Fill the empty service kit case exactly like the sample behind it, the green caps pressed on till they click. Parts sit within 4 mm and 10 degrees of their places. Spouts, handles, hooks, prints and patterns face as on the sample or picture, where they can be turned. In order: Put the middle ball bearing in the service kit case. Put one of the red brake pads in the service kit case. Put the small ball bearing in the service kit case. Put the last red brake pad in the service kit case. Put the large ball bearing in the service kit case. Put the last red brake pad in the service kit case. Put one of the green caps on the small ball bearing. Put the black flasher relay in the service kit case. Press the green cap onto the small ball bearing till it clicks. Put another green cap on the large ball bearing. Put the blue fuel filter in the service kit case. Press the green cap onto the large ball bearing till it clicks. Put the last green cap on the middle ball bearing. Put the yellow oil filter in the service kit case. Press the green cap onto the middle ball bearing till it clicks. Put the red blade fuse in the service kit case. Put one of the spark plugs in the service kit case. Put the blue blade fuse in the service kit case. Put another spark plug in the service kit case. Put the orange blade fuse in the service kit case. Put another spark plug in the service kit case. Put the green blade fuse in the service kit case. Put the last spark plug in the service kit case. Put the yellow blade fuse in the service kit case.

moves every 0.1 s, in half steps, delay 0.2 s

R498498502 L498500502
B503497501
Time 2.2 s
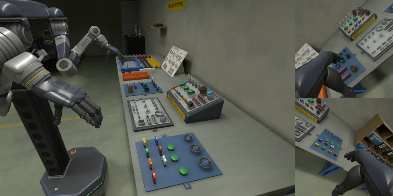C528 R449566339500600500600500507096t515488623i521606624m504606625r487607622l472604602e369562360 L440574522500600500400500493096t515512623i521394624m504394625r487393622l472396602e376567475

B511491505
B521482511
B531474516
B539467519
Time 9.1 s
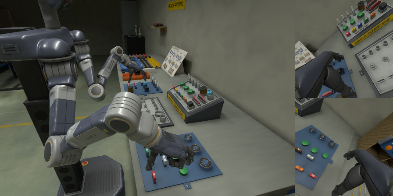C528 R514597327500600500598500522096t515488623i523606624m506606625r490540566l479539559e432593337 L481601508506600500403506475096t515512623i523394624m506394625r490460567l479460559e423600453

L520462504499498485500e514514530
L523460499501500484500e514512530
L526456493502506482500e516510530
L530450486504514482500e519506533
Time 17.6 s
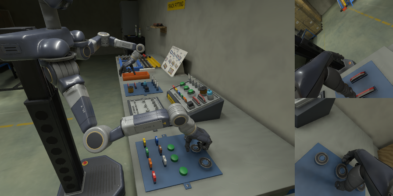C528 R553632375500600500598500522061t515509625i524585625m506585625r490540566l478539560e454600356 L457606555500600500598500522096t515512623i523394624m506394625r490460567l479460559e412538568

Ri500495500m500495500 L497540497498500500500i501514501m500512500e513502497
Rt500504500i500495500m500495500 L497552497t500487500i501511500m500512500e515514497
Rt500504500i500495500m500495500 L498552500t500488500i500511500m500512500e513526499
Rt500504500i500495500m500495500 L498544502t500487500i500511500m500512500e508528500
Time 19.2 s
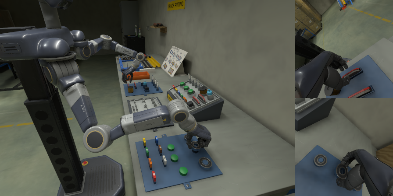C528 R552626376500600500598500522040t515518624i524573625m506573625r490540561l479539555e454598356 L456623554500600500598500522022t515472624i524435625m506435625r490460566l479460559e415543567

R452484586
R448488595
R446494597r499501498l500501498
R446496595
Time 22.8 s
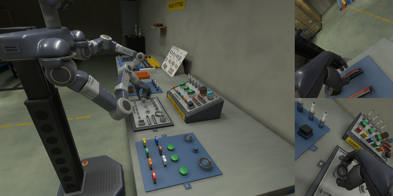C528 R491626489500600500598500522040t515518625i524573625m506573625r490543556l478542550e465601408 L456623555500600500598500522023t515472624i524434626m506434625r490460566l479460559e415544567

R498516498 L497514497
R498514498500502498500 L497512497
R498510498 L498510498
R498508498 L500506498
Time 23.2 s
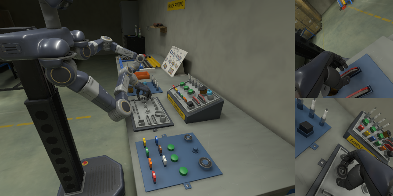C528 R491630489500600500598500522040t515518625i524573625m506573625r490543556l478542550e464602407 L456626555500600499598500522023t515472624i524434626m506434625r490460566l479460559e415546567

L498502498
hold
hold
hold
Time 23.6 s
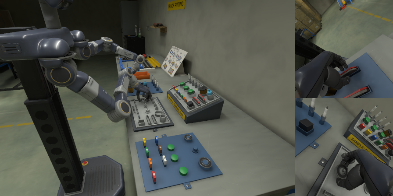C528 R492632489500600500598500521040t515518625i524573625m506573625r490543556l478542550e463603407 L456628555500600500598500522023t515472624i524434626m506434625r490460566l479460559e416547567

hold
Le496528501
Le489548502
Le488556499
R498498498t501512498i499494499m500494498 Lt500495500i500505500m500505500e488548497
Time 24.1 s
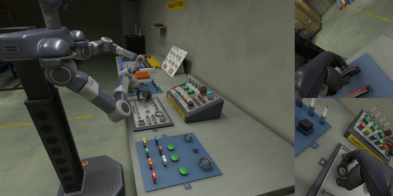C528 R492632489500600500598500521040t515518625i524573625m506573625r490543556l478542550e463603407 L456628555500600500598500522023t515472624i524434626m506434625r490460566l479460559e414552568

R498502498t500503500i500499500m500499500 L498502498
R498502498t500499500i500501500m500501500 Lt500495500i500506500m500505500e504498499
Rt500498500i500502500m500502500 Lt500496500i500506500m500505500
Rt500497500i500503500m500503500 Lt500496500i500506500m500505500
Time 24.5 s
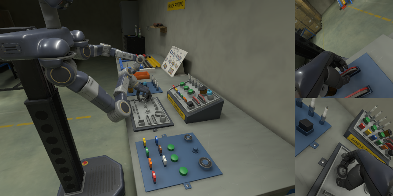C528 R492632489500600500598500521041t515517625i524573625m506573625r490543556l478542550e463603407 L456628555500600499598500522016t515469624i524437626m506438626r490460566l479460559e412558567

Rt500495500i500505500m500506500r500499501l500500501 Lt500496500i500506500m500506500
R498496498t500496500i500505500m500506500r500498504l500498504 Li500506500m500506500
R498486498t500498500i500504500l501498506 Lt500495498i499503498m500502498
R501474496r500499506l501499503 Lt501488496i498505497m500504497r500500498l500500498
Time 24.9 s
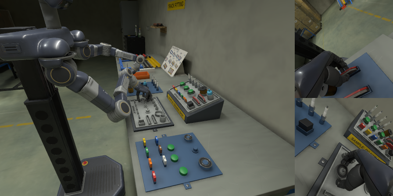C528 R492632489500600500598500521049t515513625i524577625m506577625r490543556l478542551e463603407 L456628555500600500598500522007t515465625i524443626m506443626r490460566l479460559e412557567

R505466489t500501500l501498503 Lt502481493i498507496m500507495r500500497
R511464478r500500504l501498503 Li498508497l501500497
R521468460r500500502l500499504 Li498509497m499508496r500500497
R528474447r500500502l500500502e509500461 L498492498r500500497l501499498
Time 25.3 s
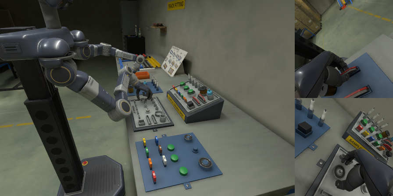C528 R492627487501600500598499521054t515512625i524581625m507581625r490541563l479539556e464602406 L456629555500600499598500522004t515463624i524444625m506444625r490460564l478460558e412557567

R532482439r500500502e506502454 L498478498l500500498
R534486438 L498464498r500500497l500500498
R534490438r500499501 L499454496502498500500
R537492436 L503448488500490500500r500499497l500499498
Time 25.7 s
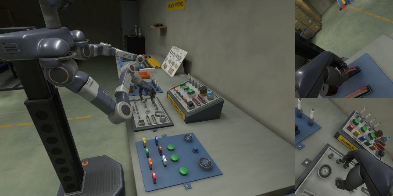C528 R499622476500600500598500521054t515512625i524581625m507581625r490541565l478539559e465603397 L456626555500600499598500522004t515463624i524444626m506444625r490460561l479460555e412555568

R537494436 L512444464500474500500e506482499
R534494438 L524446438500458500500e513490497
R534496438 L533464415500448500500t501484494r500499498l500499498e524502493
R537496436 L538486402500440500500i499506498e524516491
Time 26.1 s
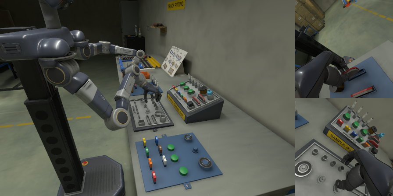C528 R506620464500600500598500521054t515512625i524581625m507581625r490540566l478539559e463604390 L458616551500600500595500531003t515463624i524445626m506444625r490459558l478459553e412552568

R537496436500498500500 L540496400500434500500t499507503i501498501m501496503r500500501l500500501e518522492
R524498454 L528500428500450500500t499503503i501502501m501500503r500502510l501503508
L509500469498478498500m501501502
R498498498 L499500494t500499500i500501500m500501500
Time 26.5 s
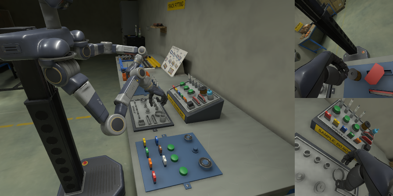C528 R515620451500600500598500522054t515512625i524581625m507581625r490540566l478539559e460605381 L466611532500600500573500568000t515457622i523447625m506449623r490458556l478458551e416554567

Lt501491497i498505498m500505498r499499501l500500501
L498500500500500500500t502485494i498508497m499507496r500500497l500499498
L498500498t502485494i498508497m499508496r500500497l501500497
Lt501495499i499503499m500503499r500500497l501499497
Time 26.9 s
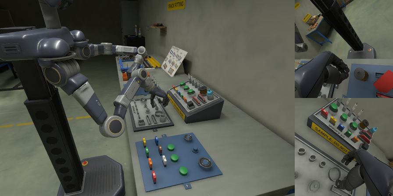C528 R516620449500600500598500522054t515512625i524581625m507581625r490540566l478539559e460606380 L468611528500600500566500575000t515458624i524449625m506449625r490460566l479461559e416556567

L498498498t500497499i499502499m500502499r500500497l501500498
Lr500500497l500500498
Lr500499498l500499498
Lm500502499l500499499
